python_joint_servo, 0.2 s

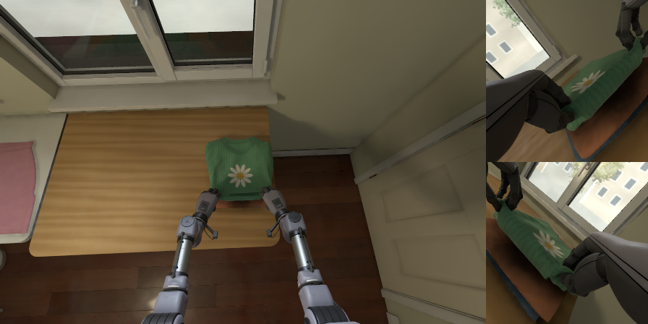R joints -8 -5 71 80 -19 -96, 416 -104 87, 41 17 -90, 82 37 45, 1, tips 17 44 122, 22 60 126, 5 60 126, -12 58 120, -29 53 109. L joints -8 -5 71 82 -18 -96, 418 108 87, 42 -17 -89, -83 32 -45, 1, tips 16 -44 123, 22 -60 126, 5 -60 127, -12 -57 120, -29 -51 109. Torso joints 798. Base. Camera 216 -2 1045, 36 -1 -93, -4 -100 0
right.servo_j([-0.139, -0.084, 1.243, 1.398, -0.339, -1.674])
right.gripper.move(0.001)
right.move_thumb(0.017, 0.044, 0.122)
right.move_index(0.022, 0.060, 0.126)
right.move_middle(0.005, 0.060, 0.126)
right.move_ring(-0.012, 0.058, 0.120)
right.move_little(-0.029, 0.053, 0.109)
left.servo_j([-0.141, -0.080, 1.241, 1.438, -0.312, -1.674])
left.gripper.move(0.001)
left.move_thumb(0.016, -0.044, 0.123)
left.move_index(0.022, -0.060, 0.126)
left.move_middle(0.005, -0.060, 0.127)
left.move_ring(-0.012, -0.057, 0.120)
left.move_little(-0.029, -0.051, 0.109)
torso.move(0.798)
base.move(0.000, 0.000, 0.000)

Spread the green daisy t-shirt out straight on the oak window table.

right.servo_j([-0.133, -0.077, 1.225, 1.440, -0.341, -1.711])
right.gripper.move(0.000)
right.move_thumb(0.019, 0.069, 0.108)
right.move_index(0.020, 0.038, 0.117)
right.move_middle(0.005, 0.050, 0.121)
right.move_ring(-0.012, 0.057, 0.120)
left.servo_j([-0.136, -0.073, 1.224, 1.482, -0.315, -1.712])
left.gripper.move(0.000)
left.move_thumb(0.020, -0.072, 0.108)
left.move_index(0.020, -0.038, 0.117)
left.move_middle(0.005, -0.047, 0.120)
left.move_ring(-0.012, -0.055, 0.120)
